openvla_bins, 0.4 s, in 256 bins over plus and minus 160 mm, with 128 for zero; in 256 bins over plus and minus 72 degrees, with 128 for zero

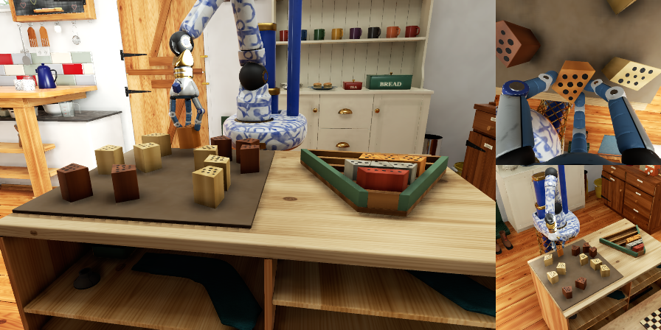R -196 -124 1010, 3 98 17, -84 -7 54, 34, tips 0 -43 147, 12 10 148, -12 10 148. Base. Camera 285, -2 -95 -30

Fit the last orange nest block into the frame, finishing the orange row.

183 97 88 126 60 105 34 128 128 128 128 128 128 128 128 128 128 128 128
